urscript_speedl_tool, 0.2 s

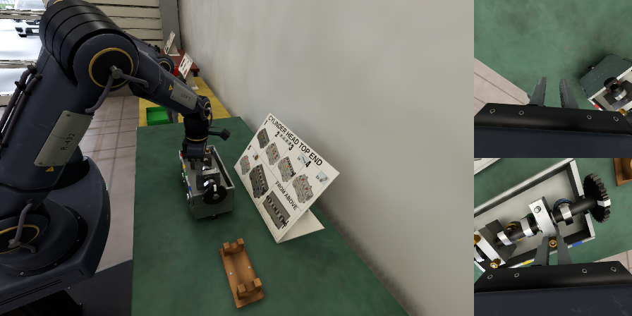R -104 461 571, 0 100 0, 2 0 -100, 12. L -260 423 870, 0 100 0, 84 0 -54, 23. Base. Camera 629, 3 58 82, 100 -5 0

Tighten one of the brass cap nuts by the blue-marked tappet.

speedl(in_tool([0.000, -0.001, 0.002, 0.00, -0.01, 1.68]), a=5) # right
rq_move(255) # right
speedl(in_tool([0.000, 0.000, 0.000, 0.00, 0.00, 0.00]), a=5) # left
rq_move(201) # left
set_base([0.000, 0.000, 0.00])
